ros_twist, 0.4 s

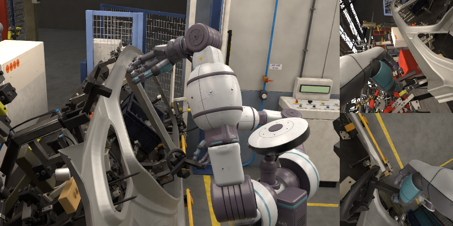R 565 -185 1237, 12 73 -67, -25 -63 -73, 32, tips 17 29 153, 30 81 154, 6 82 154. L 252 559 1912, 48 68 -56, -84 54 -6, 50, tips 22 -23 153, 30 -93 154, 6 -93 155. Camera -609 1303 2211, 65 -68 -35, -71 -70 5

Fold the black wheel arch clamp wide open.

right_twist: {linear: {x: -0.021, y: -0.116, z: 0.081}, angular: {x: 0.00, y: 0.00, z: 0.00}}
right_gripper: {position: 0.051}
right_thumb: {thumb_x: 0.003, thumb_y: -0.010, thumb_z: 0.000}
right_index: {index_x: 0.002, index_y: 0.009, index_z: 0.000}
right_middle: {middle_x: 0.000, middle_y: 0.015, middle_z: 0.000}
left_twist: {linear: {x: 0.000, y: 0.000, z: 0.000}, angular: {x: 0.00, y: 0.00, z: 0.00}}
left_gripper: {position: 0.050}
left_thumb: {thumb_x: 0.000, thumb_y: 0.000, thumb_z: 0.000}
left_index: {index_x: 0.000, index_y: 0.000, index_z: 0.000}
left_middle: {middle_x: 0.000, middle_y: 0.000, middle_z: 0.000}
